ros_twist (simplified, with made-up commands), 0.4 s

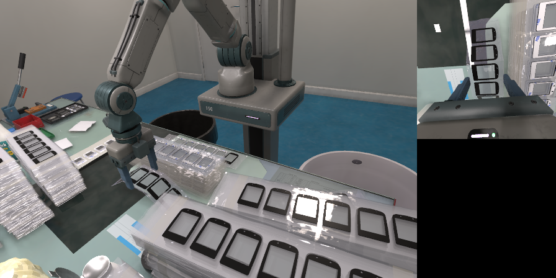R 607 33 827, 0 0 -100, -100 -2 1, 76. Camera 877 528 1231, -64 -57 -52, -60 79 -12

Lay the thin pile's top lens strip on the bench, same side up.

twist: {linear: {x: 0.000, y: 0.000, z: -0.100}, angular: {x: 0.00, y: 0.00, z: 0.00}}
gripper: {position: 0.073}
